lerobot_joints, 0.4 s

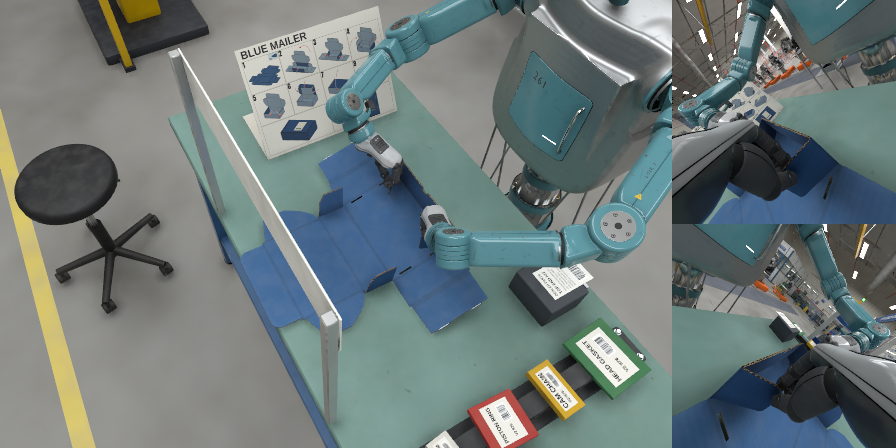R joints 61 24 -57 64 102 -82 -81, 490 -87 103, -7 18 -98, -31 93 19, 0, tips 15 42 123, 22 52 125, 4 46 123. L joints 74 27 -82 62 123 -72 -88, 492 92 103, -7 -18 -98, 34 92 -20, 0, tips 15 -40 123, 22 -51 125, 4 -52 124. Torso joints 352. Base. Camera 1007 574 1135, -27 -49 -83, -88 48 0
{"right_j1.pos": 61.5, "right_j2.pos": 23.5, "right_j3.pos": -56.8, "right_j4.pos": 64.1, "right_j5.pos": 102.2, "right_j6.pos": -81.7, "right_j7.pos": -80.6, "right_grip.pos": 0, "right_thumb_x.pos": 15.3, "right_thumb_y.pos": 42.0, "right_thumb_z.pos": 122.6, "right_index_x.pos": 21.7, "right_index_y.pos": 51.6, "right_index_z.pos": 125.4, "right_middle_x.pos": 4.5, "right_middle_y.pos": 45.6, "right_middle_z.pos": 123.0, "left_j1.pos": 73.7, "left_j2.pos": 27.1, "left_j3.pos": -81.5, "left_j4.pos": 62.1, "left_j5.pos": 123.0, "left_j6.pos": -72.3, "left_j7.pos": -87.6, "left_grip.pos": 0, "left_thumb_x.pos": 15.2, "left_thumb_y.pos": -39.6, "left_thumb_z.pos": 122.7, "left_index_x.pos": 21.7, "left_index_y.pos": -51.0, "left_index_z.pos": 125.4, "left_middle_x.pos": 4.2, "left_middle_y.pos": -51.7, "left_middle_z.pos": 124.1, "t1.pos": 352.2, "forward.pos": 0.0, "left.pos": 0.0, "turn_left.pos": 0.0}

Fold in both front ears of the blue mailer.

{"right_j1.pos": 64.1, "right_j2.pos": 15.3, "right_j3.pos": -59.2, "right_j4.pos": 55.3, "right_j5.pos": 105.0, "right_j6.pos": -94.8, "right_j7.pos": -95.0, "right_grip.pos": 0, "right_thumb_x.pos": 12.5, "right_thumb_y.pos": 65.3, "right_thumb_z.pos": 110.4, "right_index_x.pos": 18.5, "right_index_y.pos": 28.7, "right_index_z.pos": 112.9, "right_middle_x.pos": 5.5, "right_middle_y.pos": 37.8, "right_middle_z.pos": 119.1, "left_j1.pos": 74.6, "left_j2.pos": 19.0, "left_j3.pos": -83.5, "left_j4.pos": 54.8, "left_j5.pos": 126.2, "left_j6.pos": -85.1, "left_j7.pos": -100.4, "left_grip.pos": 0, "left_thumb_x.pos": 17.9, "left_thumb_y.pos": -63.3, "left_thumb_z.pos": 111.9, "left_index_x.pos": 18.7, "left_index_y.pos": -27.0, "left_index_z.pos": 112.4, "left_middle_x.pos": 5.2, "left_middle_y.pos": -44.7, "left_middle_z.pos": 120.1, "t1.pos": 352.2, "forward.pos": -0.1, "left.pos": 0.0, "turn_left.pos": 0.0}
